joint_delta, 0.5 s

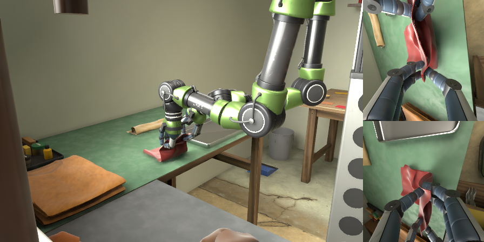R joints -40 -6 99 -57 -53 -113, 506 -23 84, 44 -6 -90, -89 11 -45, 0, tips 0 -7 146, 12 6 147, -12 6 148. L joints -13 4 97 -1 -104 -22, 539 83 84, 49 -35 -80, -66 45 -60, 0, tips 0 7 147, 12 -6 148, -12 -6 148. Torso joints 668. Base. Camera -74 1053 534, 46 -83 -30, -87 -48 -1

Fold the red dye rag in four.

R583567472676482330500t500508496i500494497m500491496 L481598386477454514500t500489495i500508496m500508496 B500500500
